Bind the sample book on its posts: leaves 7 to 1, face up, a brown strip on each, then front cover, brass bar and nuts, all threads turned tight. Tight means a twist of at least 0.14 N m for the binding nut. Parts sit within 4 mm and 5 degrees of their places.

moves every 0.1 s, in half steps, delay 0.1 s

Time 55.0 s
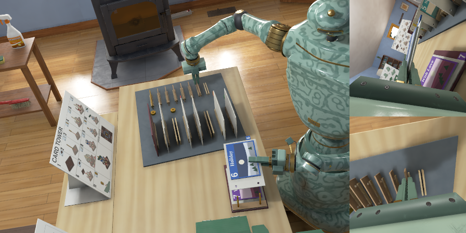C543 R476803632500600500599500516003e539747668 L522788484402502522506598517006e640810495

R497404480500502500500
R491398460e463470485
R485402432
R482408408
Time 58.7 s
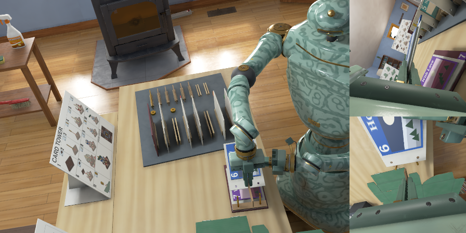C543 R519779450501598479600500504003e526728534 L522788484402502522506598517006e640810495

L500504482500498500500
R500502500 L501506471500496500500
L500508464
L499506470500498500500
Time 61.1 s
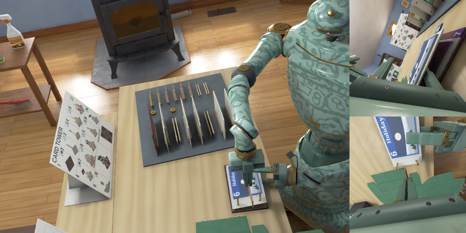C543 R519779450501598479600500504003e526728534 L522798476402502519505598517076e641810492

L529504497
L545506491
L552506491
L552502491
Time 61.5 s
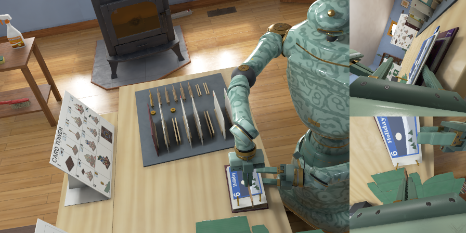C543 R519779450501598479600500504003e526728534 L531799474402502519506598517076e650810491

R500502504497504501500 L539484493
R498502508493510501500 L518456496497502501500e508496484
R493502519487518498500 L494444495487508503468e484494465
R490502529479528496500 L476450490474514507500e466488442
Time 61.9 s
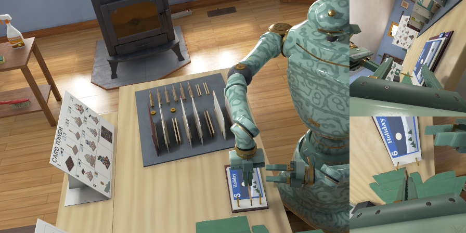C543 R519779451499597475600501498003e522728537 L536792473402502521505599515076e654809489

R490504537471536496500 L467460485464520509500e455482430
R490504542468540497500 L462468483459524510500
R489504544469540495500 L460472482457526509500
R489504544469542495500e458488569 L461474480455526509500
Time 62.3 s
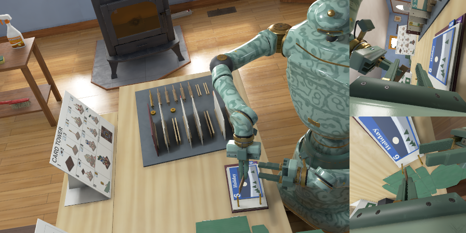C543 R516779460491589456595495471003e507726553 L528784469407503536499599487044e645806475

R490502542471540496500 L459474479454524510500
R491502540473536495500 L458474481454524510500
R491502531478528495500 L463476481458524508500
R494502521486520497500 L464478482461522507500
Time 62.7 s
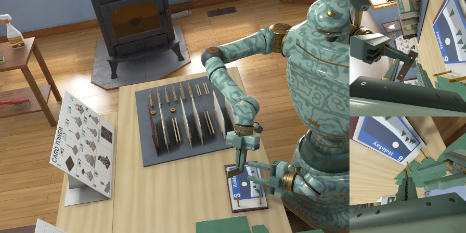C543 R513779469478578441582482445003e499726569 L517777464416513552484586452044e627794459

R499502511494510499500 L471484485470518507500
R500502504497504501500 L482490491479512505500
L493496496487506503500
hold
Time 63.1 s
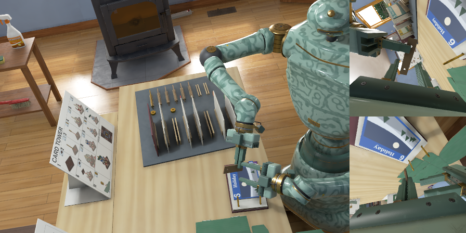C543 R512780471475576440579480442003e498726570 L513775462421519558475577441044e620788455

L500500500
hold
hold
L495504506
L486508513499500502500
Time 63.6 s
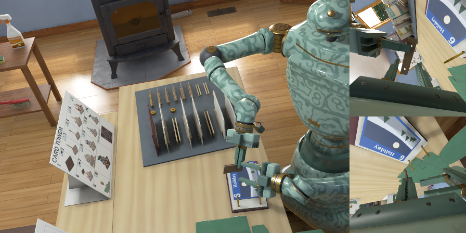C543 R512780471475576440579480442003e498727570 L513774462421520558475576440044e620787455

L477510519497500501500
L472510524497500501500
L478506520
L487504512
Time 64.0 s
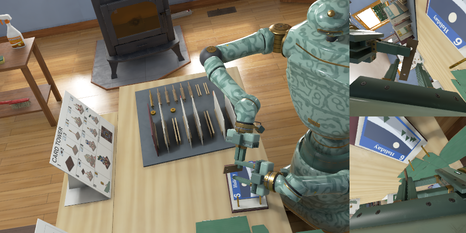C543 R512780471475576440579480442003e498727570 L507776466421520558474575439044e615788458

L495504504
L499502502
hold
L502500501500500500460
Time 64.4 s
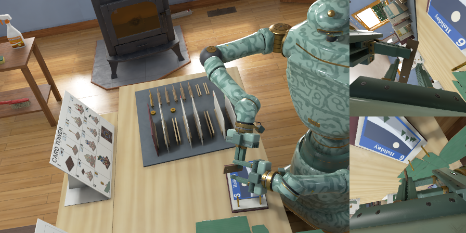C543 R512780471475576440579480442003e498727570 L506776467421520558474575439044e614788458

L502502501500500500460
L502502501500500500471
L500502500
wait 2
R502500501500500500519
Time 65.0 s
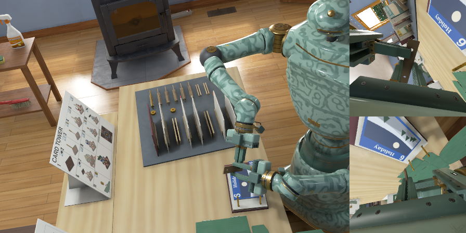C543 R512780471475576440579480442003e498727570 L506776467421520558474575439025e614788458

hold
hold
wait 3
R501500503
R505488512
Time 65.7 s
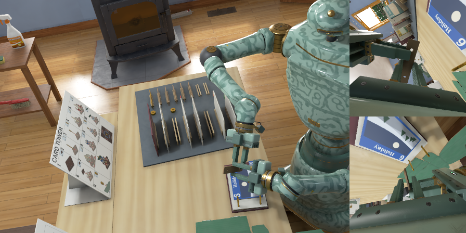C543 R512779471475576440579480442022e498726570 L506776467421520558474575439025e614788458

R509476522
R505472539504496500500 L502502501498500499500
R494474551508490502500 L503504499496500495500
R478486570515482501500 L505506494488502487500
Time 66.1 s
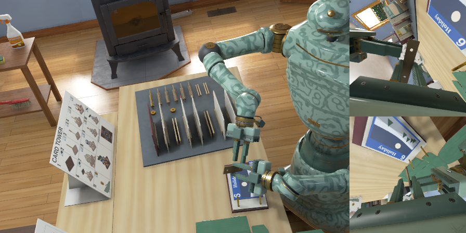C543 R513775476476577441580481443022e497723574 L506777467421520558474575439025e614787458

R461496586524474501500 L509510487481504479500
R453502597529468504500 L513514480475506469500
R450504602530466502500 L516518472469508464500
R448504606530466502500 L516518468466508460500
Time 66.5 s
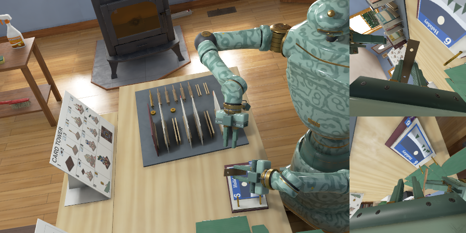C543 R506773493484585450589491456022e494720591 L508778464427539556484569430025e614781452

R447502608532466503506 L516518468466508460500e468432475
R447502608533466501500 L516518468465508459500e465436485
R448500606533468501500 L517518466464508461500
R445500607534468499500 L516518463464506461500
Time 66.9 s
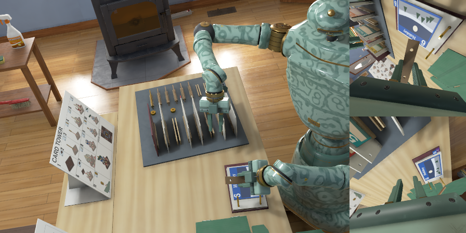C543 R493773519494595470599500483028e495720610 L512783455450575543498549413025e605763445

R446500605534466499500 L516516463465506462500
R452498599531468500500 L516516463463506463500
R457498588527474500500 L515518463463506463500
R466498566521482499500 L515520463466504465500
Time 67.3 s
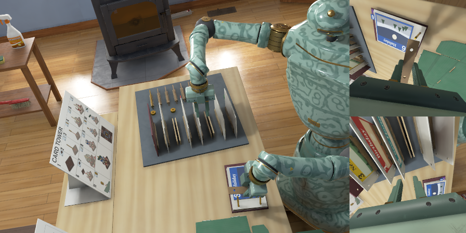C543 R481772541499600491600502507028e496720618 L515786447477595521504522403025e596751447

R476500542514488498500 L513522466471504469500
R490500520509494500500 L510526476478504477500
R498500508 L507526486485502486500
L504522493490500493500
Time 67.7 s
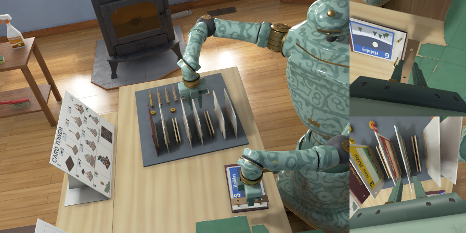C543 R477772549500600500599500515028e497720619 L518790441497600503504504400025e590746452

R502502501500500500500 L501516498496500498500
hold
hold
hold
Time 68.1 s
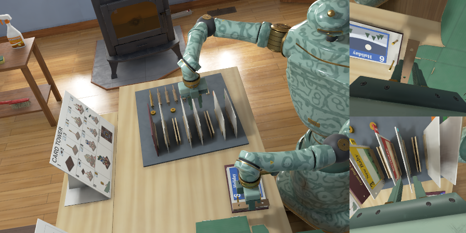C543 R477772549500600500599500515028e497719619 L518794439500600499504499400025e589747454

R500514504e502498505 L501502512
R499530511 L502504523
R499548520500498500500 L502506539
R498562526 L501508547
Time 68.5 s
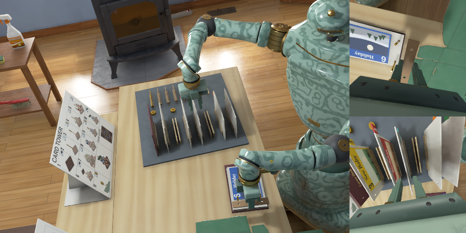C543 R477775550500600500599500515028e497720620 L518794442500600499504499400025e589748453

R495564527 L501506543
R497556523 L502504532
R499540515 L501506516
R500522509500500500472 L500510504
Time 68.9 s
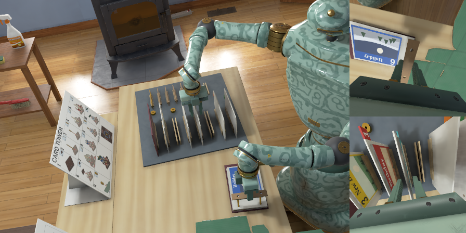C543 R476789556500600500599500516028e498727625 L518795451500600499504499400025e590750454

R500510504 L500516500
L502520501
L502520501
L500518500
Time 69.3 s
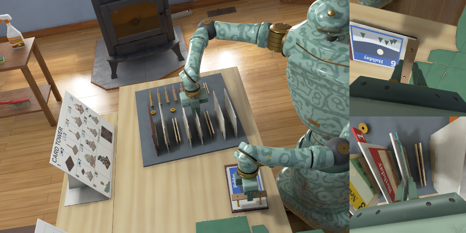C543 R476791556500600500599500516006e498728625 L518798451500600499504499400025e590752454

L500512500
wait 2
L500506500
L500502500
L500498500
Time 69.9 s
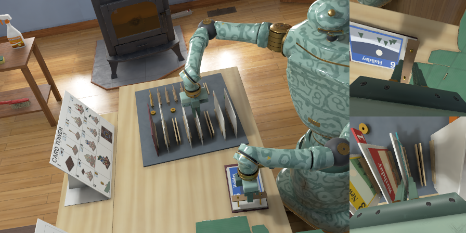C543 R476791556500600500599500516006e498728625 L518799451500600499504499400025e590752454

L500496500
L500498500
L500504500
L500508500
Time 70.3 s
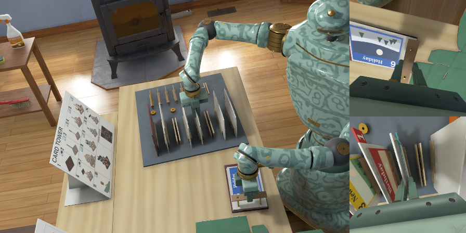C543 R476791556500600500599500516006e498728625 L518799451500600499504499400025e590752454

L502510501
L502508501
hold
L500502500
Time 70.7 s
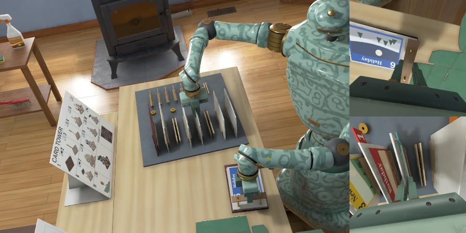C543 R476791556500600500599500516006e498728625 L518800451500600499504499400025e590753454

hold
hold
R502492501 L502510501
R503478499 L502520501
R503454499 L502532501
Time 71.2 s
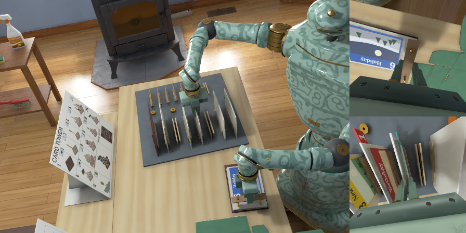C543 R476788556500600500599500516006e498727626 L518802451500600499504499400025e590754455

R503432499 L500542500
R502416501 L502538501
R500408500500500500500 L502528501500500500510
R502406496498500499500 L500516500500500500508
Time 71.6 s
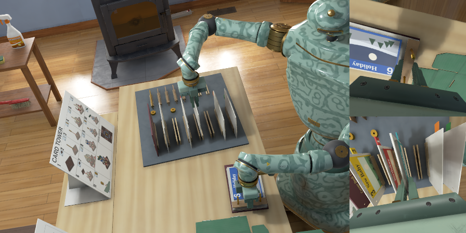C543 R476773556500600500599500516006e499722626 L518809451500600499504499400025e590757456

R507408490496498500500
R518418473487490500500e507462495 L502502501
R531428457479484498500 L502500501
R543434441468478497500 L502494501
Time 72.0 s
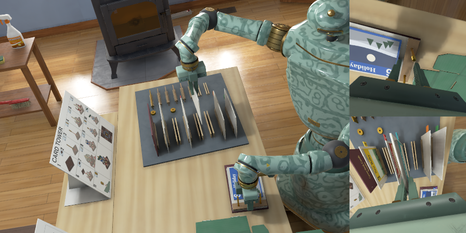C543 R479754552500600493598501521006e500714625 L518811451500600499504499400033e590758457

R551438432460474495500 L500480500
R554438429458470494500 L500454500
R556436425455470495500 L502430501
R557434424457472496500 L502424501501502503500
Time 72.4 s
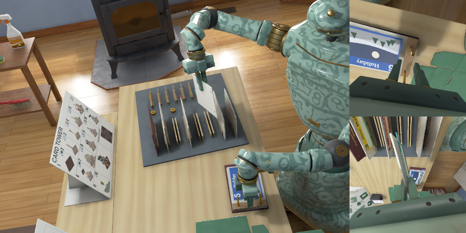C543 R492737535510592461590508542006e500713623 L518801451500600499504499400033e590753455

R557434424457472496500 L500432504503504508500
R558434422459472497500 L499446511506508519500
R556434421462474499500 L498458517510512530500
R556434421464474500500e492490458 L498460521513516540500
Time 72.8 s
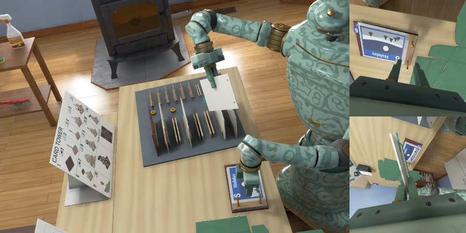C543 R503724520520578441582519554006e498713619 L517789453489599503499503400033e592750451

R551440427469476500500 L497458523515518546500
R538454443475482501500 L498456526515520546500
R527468460482488500500 L497456528514520548500
R515484479 L497456528514520548500
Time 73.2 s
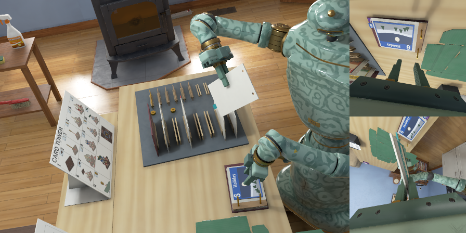C543 R512712506531565431572531562006e497711609 L517779458458589517482510402033e604758444

R506496492496498500500 L500454527514520548500
L501452525514520548500
L500452527514520548500
L501452525514520548500
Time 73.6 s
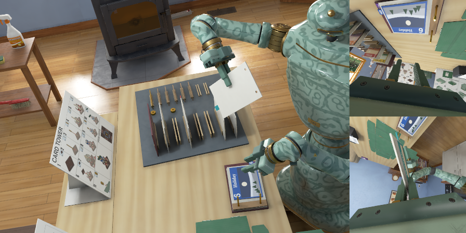C543 R514711504532563429571533562006e496711607 L516768464433566533464510407033e613769443

L502450526515520546500e514550530
L504448527515520546500
L506448528515522546503
L507448526516522548500
